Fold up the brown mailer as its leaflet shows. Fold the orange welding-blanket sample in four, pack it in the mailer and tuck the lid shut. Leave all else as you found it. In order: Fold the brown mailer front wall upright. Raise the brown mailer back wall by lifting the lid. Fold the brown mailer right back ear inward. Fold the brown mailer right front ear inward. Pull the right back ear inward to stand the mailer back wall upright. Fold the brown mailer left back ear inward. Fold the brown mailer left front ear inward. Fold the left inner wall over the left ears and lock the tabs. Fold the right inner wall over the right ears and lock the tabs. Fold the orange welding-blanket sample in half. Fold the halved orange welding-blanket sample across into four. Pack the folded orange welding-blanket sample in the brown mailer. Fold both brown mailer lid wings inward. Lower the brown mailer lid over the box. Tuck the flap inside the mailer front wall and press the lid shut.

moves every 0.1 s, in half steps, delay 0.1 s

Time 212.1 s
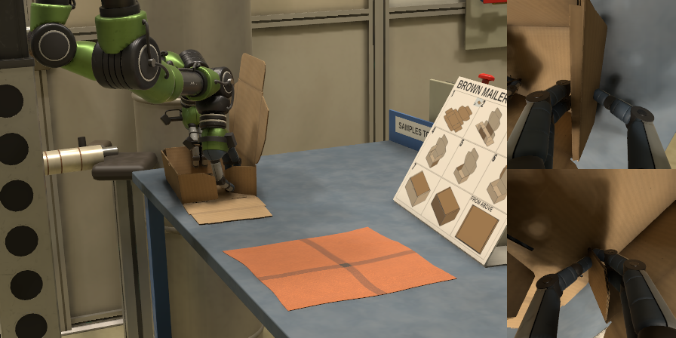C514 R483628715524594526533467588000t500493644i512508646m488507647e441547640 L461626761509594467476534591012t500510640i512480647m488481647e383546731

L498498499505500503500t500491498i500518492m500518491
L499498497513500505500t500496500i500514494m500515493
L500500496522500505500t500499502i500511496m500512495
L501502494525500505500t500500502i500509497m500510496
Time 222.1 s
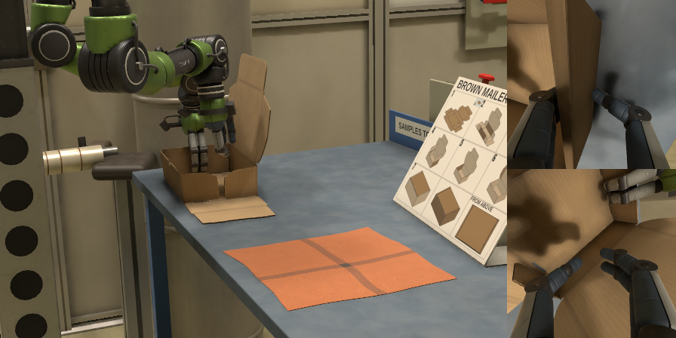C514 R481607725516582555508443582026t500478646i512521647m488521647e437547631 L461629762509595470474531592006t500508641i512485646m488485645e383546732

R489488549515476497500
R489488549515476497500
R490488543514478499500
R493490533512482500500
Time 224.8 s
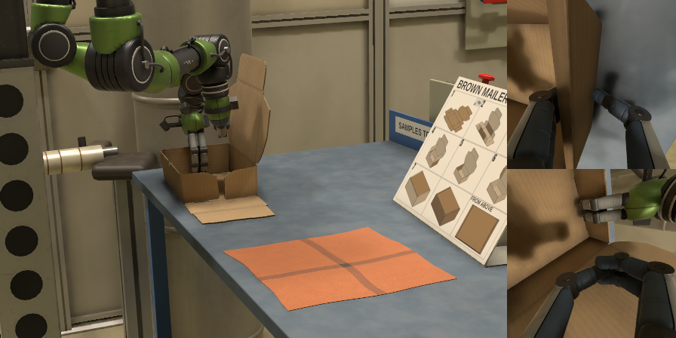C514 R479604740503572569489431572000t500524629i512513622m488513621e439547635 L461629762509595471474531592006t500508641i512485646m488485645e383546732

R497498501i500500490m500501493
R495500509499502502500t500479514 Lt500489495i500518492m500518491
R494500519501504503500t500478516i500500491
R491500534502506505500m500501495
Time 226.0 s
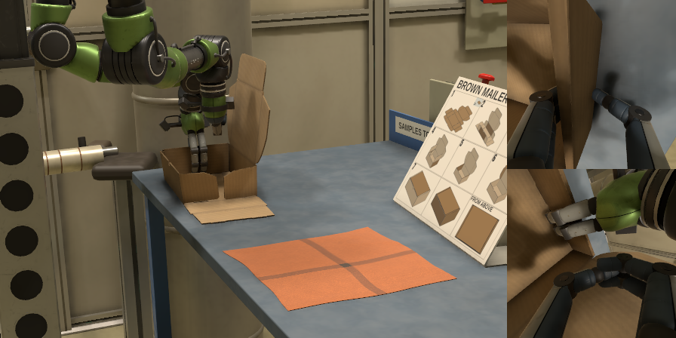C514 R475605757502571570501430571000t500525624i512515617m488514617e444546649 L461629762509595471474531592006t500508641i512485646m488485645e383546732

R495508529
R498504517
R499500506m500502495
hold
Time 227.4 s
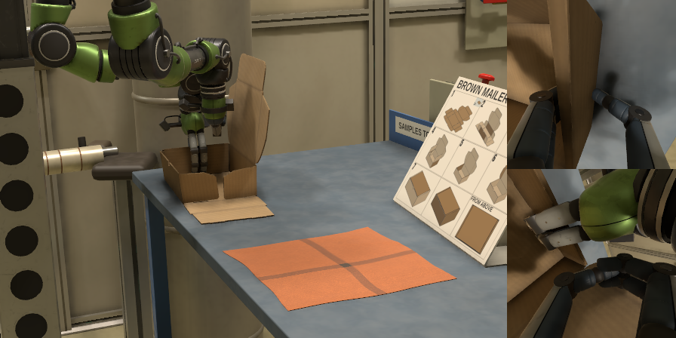C514 R475607763501571571502429571000t500525624i512515617m488514617e446545655 L460630762509595471474531592006t500508641i512485646m488485645e383546732

R504494468505496498500
R508492448507494499500
R510488437509492500500t500471522
R512488429512492500500
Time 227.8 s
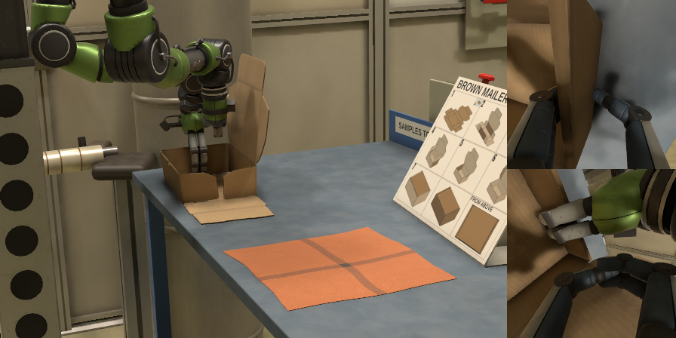C514 R476606758500569573500427569000t500525624i512515617m488514617e445546651 L460630762509595470474531592006t500508641i512485646m488485645e383546732

R512488429512492500500
R510490440512492500500i500501491m500502494
R508492456t500473521
R505496475t500475520
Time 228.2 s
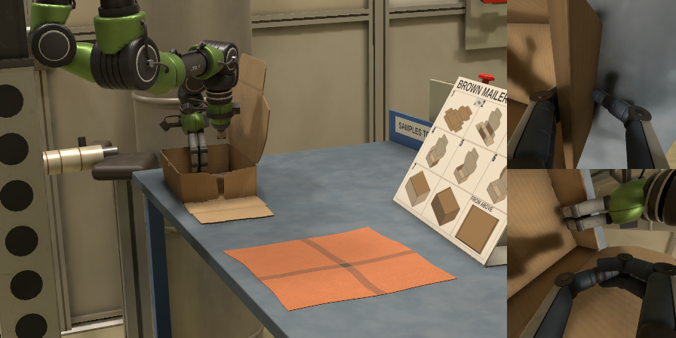C514 R478604746496564577496423564000t500526624i512515617m488515617e441547639 L460629762509595471474531592006t500508641i512485646m488485645e383546732

Rt500477519i500501491
Rt500471522
R498498499t500474520i500501491
Rt500470522
Rt500476518i500502495
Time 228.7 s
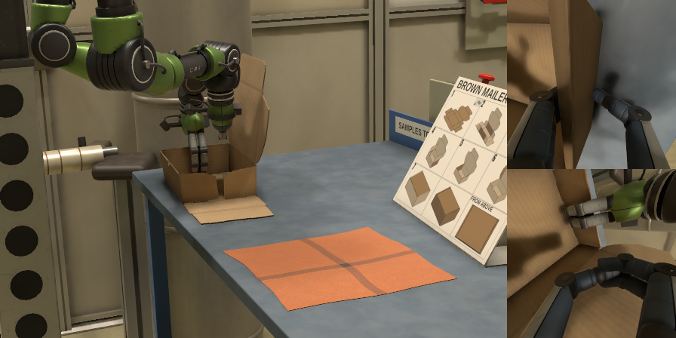C514 R478604745495563577496422563000t500526624i512516617m488515617e440547636 L461630762509595471474531592005t500508641i512485646m488485645e383546732

Rt500466523i500506504m500505502 Lt500489496i500518491m500518491
Rt500442530i500523523m500521522
Rt500409527i500548530m500548530
Rt500402518i500563523m500562524
Rt500406510m500563514
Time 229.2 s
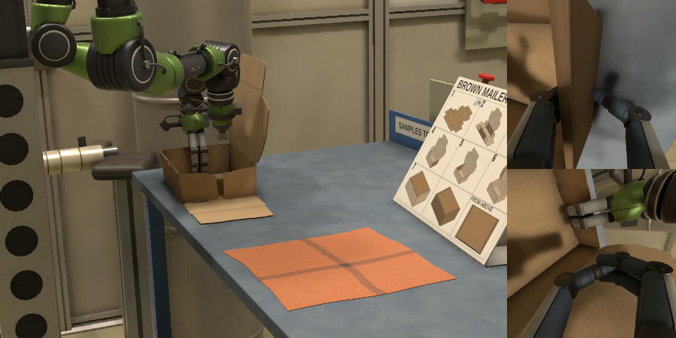C514 R478604745495563577496422563000t500518636i512515634m488512632e440547636 L461629762509595471474531592006t500508641i512485645m488486645e383546732

Rt500446490i500528497m500539498
Rt500481494m500513497
hold
Rt500501500i500497500m500499499
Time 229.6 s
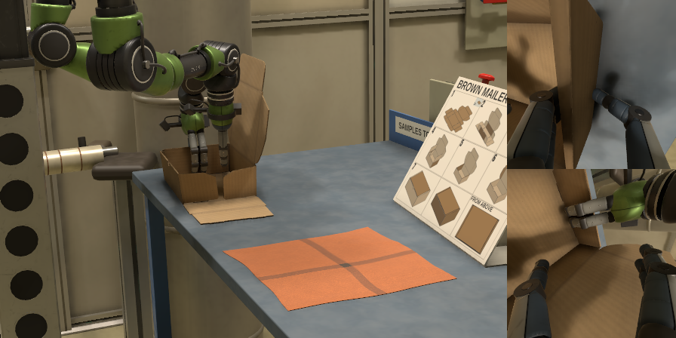C514 R478604745495563577496422563126t500424646i512576646m488574647e440547636 L461629762509595471474531592006t500508641i512485645m488486645e383546732

Rt500507503i500495502m500495502
Rt500504500i500497500m500497500
Rt500507502i500495502m500495502
Rt500514504i500489504m500489504
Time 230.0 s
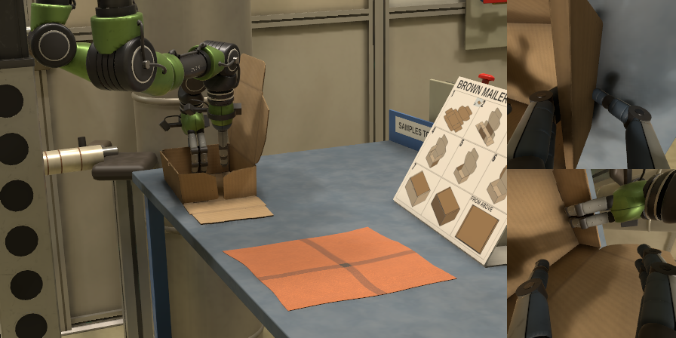C514 R478604745495563577496422563126t500427647i512573647m488573647e440547636 L461630762509595471474531592006t500508641i512485645m488486645e383546732

Rt500522505i500483505m500483504
Rt500497499i500501499m500502499
Rt500499500i500499500m500500499
Rt500487495i500509496m500509496
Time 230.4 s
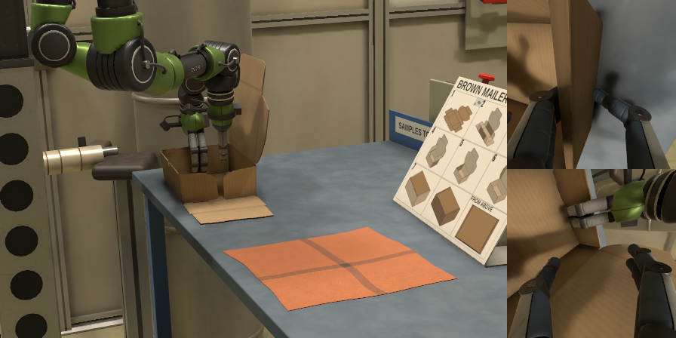C514 R478604745495563577496422563101t500443651i512561651m488561651e440547636 L461630762509595471474531592006t500508641i512485645m488486645e383546732

Rt500496498i500503499m500503499
Rt500508501i500494501m500494501
Rt500497498i500501499m500501499
Rt500502500i500498500m500497500
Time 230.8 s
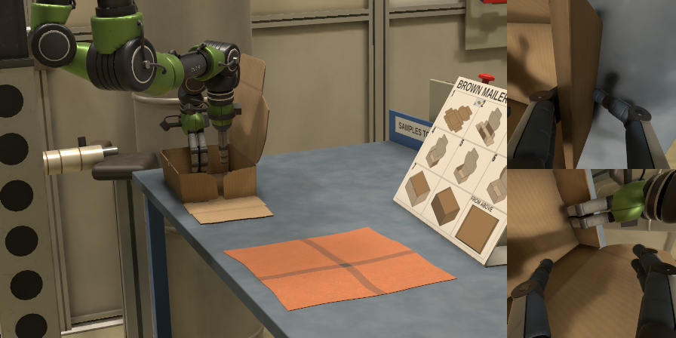C514 R478604745495563577496422563118t500432648i512567648m488567648e440547636 L461629762509595471474531592006t500508641i512485645m488486645e383546732

Rt500511501i500491501m500491501
Rt500498499i500502499m500502499
R498500499t500506501i500496501m500495501
Rt500495497i500503498m500503498
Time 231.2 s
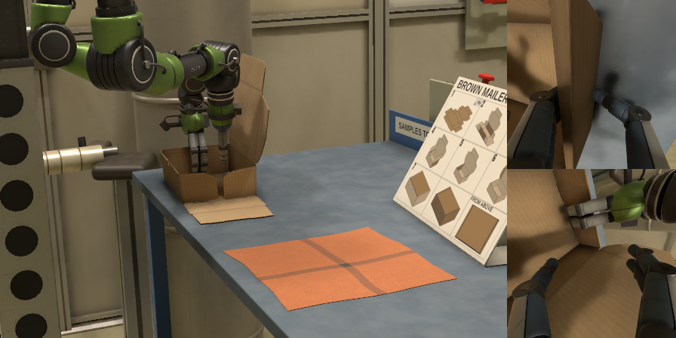C514 R478604745495563577496422563102t500441649i512560649m488560649e440547636 L461629762509595471474531592006t500508641i512485645m488486645e383546732

R499500502502498501500t500497497i500501498
R498498504t500497497m500501498
R498500504t500501499i500499499m500499499
R498500504t500504499i500497499m500497499
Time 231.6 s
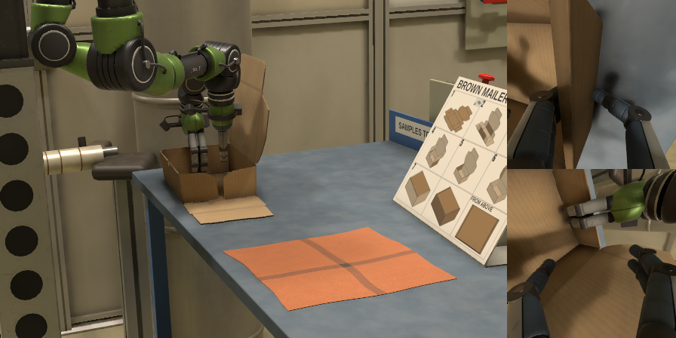C514 R478604745494563578496422563109t500436646i512563647m488562647e440547637 L461629762509595471474531592006t500508641i512485645m488486645e383546732

R498500504t500505500i500496500m500496500
R497500505t500505500i500496500m500496500
R495500504t500504500i500495500m500495500
R497500505t500505500
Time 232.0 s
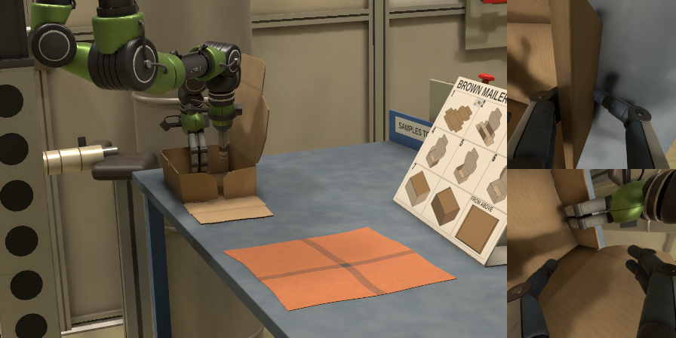C514 R478604746494563578496422562100t500441645i512559647m488558647e440547638 L461629762509595471474531592006t500508641i512485645m488486645e383546732

R497500505t500505500i500496500m500496500
R496502507t500505500i500495500m500495500
R495502509t500505500i500495500m500495500
R495500509503498499500t500505500i500495500m500495500
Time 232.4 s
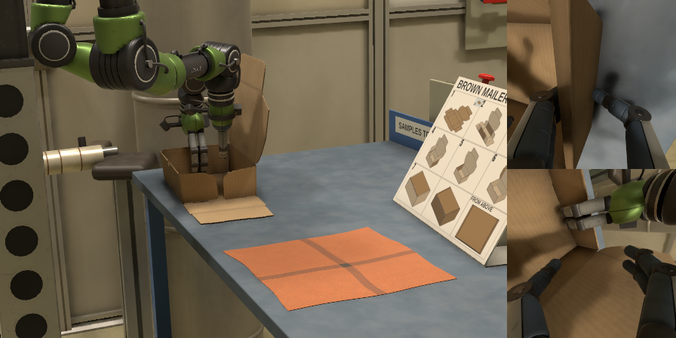C514 R478605747494563578496422562090t500447645i512554647m488553647e441547638 L461630762509595471474531592006t500508641i512485645m488486645e383546732

R497500510t500505500i500495500m500495500
R497500510t500505500i500495500m500495500
R496502511t500505500i500495500m500495500
R496502511t500505500i500495500m500495500
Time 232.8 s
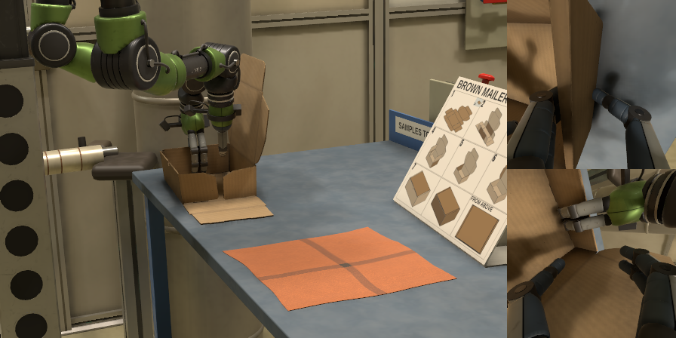C514 R477605749494562578495421562078t500453645i512548647m488547647e441547640 L461629762509595471474531592006t500508641i512485645m488486645e383546732

R496502511t500505500i500495500m500495500
R496500511502498501500t500505500i500495500m500495500
R496502511t500504500i500495500m500495500
R496502511t500505500i500495500m500495500
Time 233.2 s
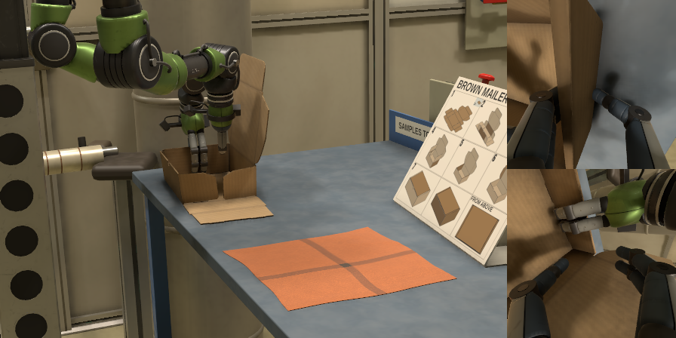C514 R477606752494562579495421561067t500458645i512543647m488542647e442547641 L461630762509595471474531592006t500508641i512485645m488486645e383546732

R495502513t500505500i500495500m500495500
R495500513t500505500i500495500m500495500
R495502513501498498500t500505500i500495500m500495500
R495502513t500505500i500495500m500495500
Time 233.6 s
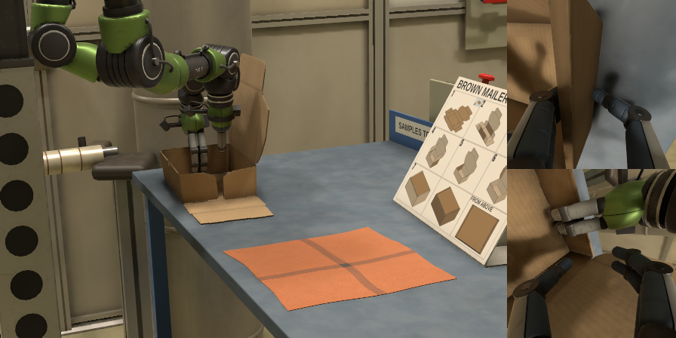C514 R476606754493561579495421561056t500464645i512537647m488536647e443547643 L461629762509595471474531592006t500508641i512485645m488486645e383546732

R495502513503498499500t500505500i500495500m500495500
R495502513t500505500i500495500m500495500
R495502513t500505500i500495500m500495500
R495502513t500505500i500495500m500495500
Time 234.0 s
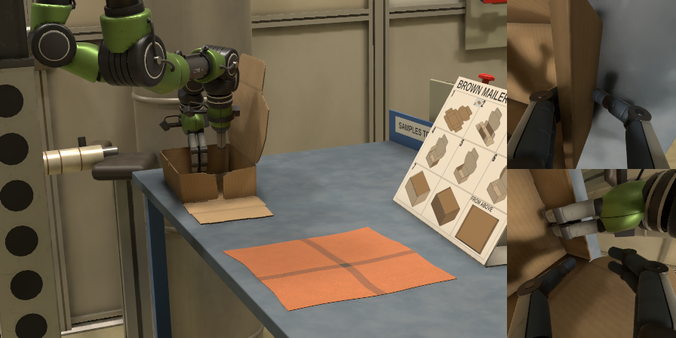C514 R476607757492560579494420560045t500469645i512532647m488531647e444547645 L460629762509595471474531592006t500508641i512485645m488486645e383546732

R498500512t500505500i500495500m500495500
R496502511502498501500t500505500i500495500m500495500
R496502511t500504500i500495500m500495500
R496502511t500505500i500495500m500495500
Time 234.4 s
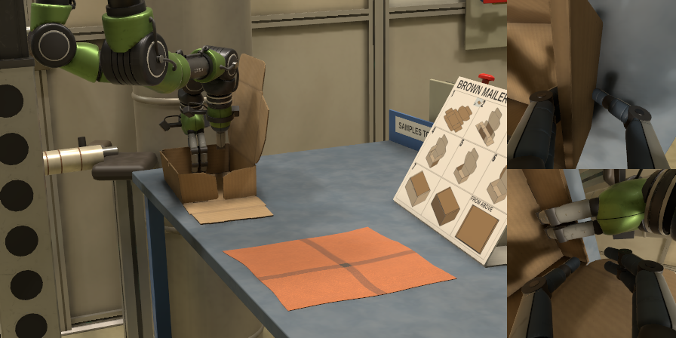C514 R475607759492560580494420560033t500475645i512526647m488525647e444546647 L460629762509595471474531592005t500508641i512485645m488486645e383546732

R496500511t500504500i500495500m500495500
R497500510t500505500i500495500m500495500
R495502509t500505500i500495500m500495500
R495502509503498499500t500505500i500495500m500495500
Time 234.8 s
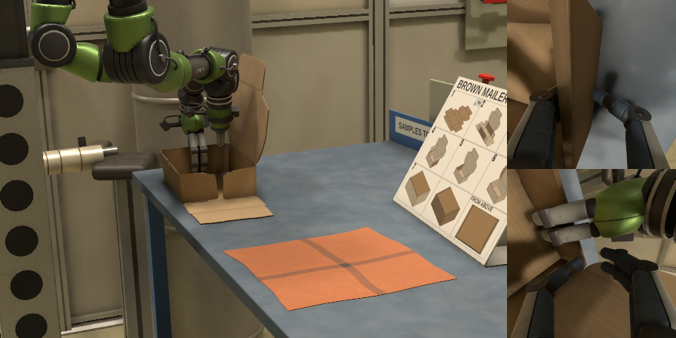C514 R475608761491560580494420559024t500480645i512521647m488520647e445546649 L460629762509595471474531592005t500508641i512485645m488486645e383546732

R496502507t500505500i500495500m500495500
R498500508t500505500i500495500m500495500
R499500506t500505500i500495500m500495500
R497500505t500505500i500495500m500495500
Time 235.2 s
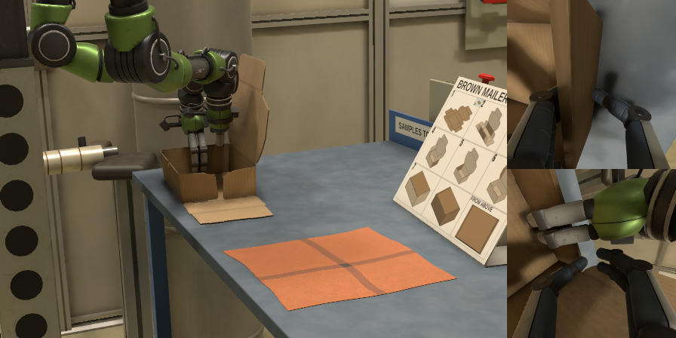C514 R474608763491559580493419558011t500486645i512515647m488514647e445546650 L460629762509595471474531592005t500508641i512485645m488486645e383546732

R498500504t500505500i500495500m500494500
R498498504t500505500i500494500m500494500
Rt500504500i500494500m500494500
Rt500502499i500498499m500498499
